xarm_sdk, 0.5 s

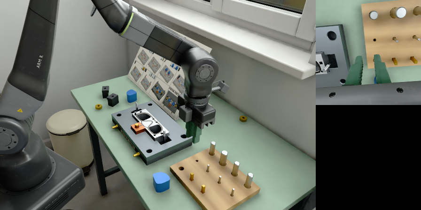R 379 -384 107, 1 1 -100, -41 -91 -1, 20. Camera -166 -630 611, 69 47 -56, 56 -83 0
arm.set_servo_cartesian([379.0, -383.6, 106.6, -179.4, -0.3, -24.2])
arm.set_gripper_position(151)

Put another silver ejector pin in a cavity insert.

arm.set_servo_cartesian([363.3, -450.2, 76.3, -179.8, 0.0, -24.2])
